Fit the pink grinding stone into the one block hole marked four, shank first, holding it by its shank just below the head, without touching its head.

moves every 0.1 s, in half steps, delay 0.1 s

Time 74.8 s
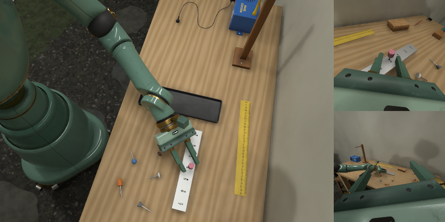C566 R408599258599507515516473405110e295636264 L522685284545544423413501450035e455646384

hold
hold
hold
hold
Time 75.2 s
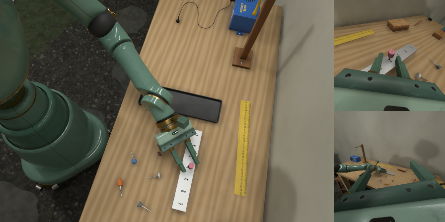C566 R408599258599507515516473405110e295636264 L522685284545544423413501450035e456646384

hold
hold
hold
L489488522500498500525
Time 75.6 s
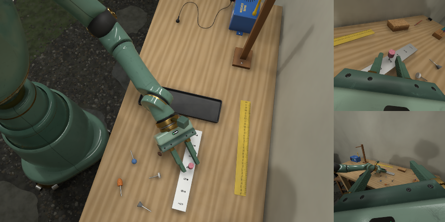C566 R408599258599507515516473405110e295636264 L522685284545544423413501450035e456646384

L477472543
L470450552e480496565
L470434552e484488568
L473434546e485488558
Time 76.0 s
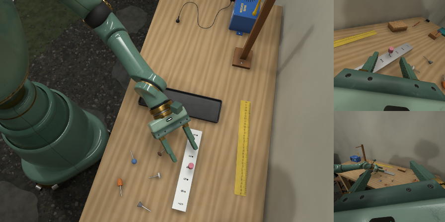C566 R408599258599507515516473405110e295636264 L517677293546545423414501449060e451646393

L480444535
L488466520
hold
hold
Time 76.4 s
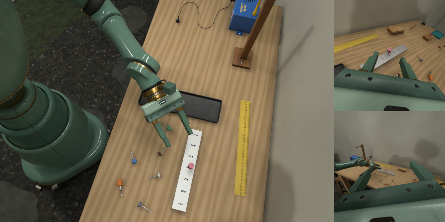C566 R408599258599507515516473405110e295636264 L513668299546545423414500449060e449644403

hold
hold
hold
hold
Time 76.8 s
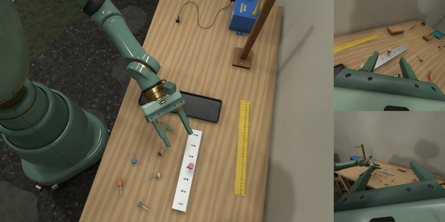C566 R408599258599507515516473405110e295636264 L513668299546544423414500449060e449644403

hold
hold
hold
hold
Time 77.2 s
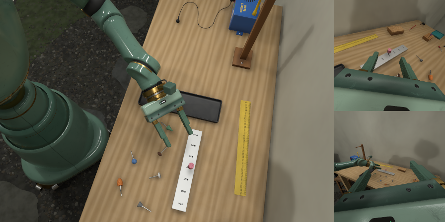C566 R408599258599507515516473405110e295636264 L513668299546544423414500449060e449644403

done
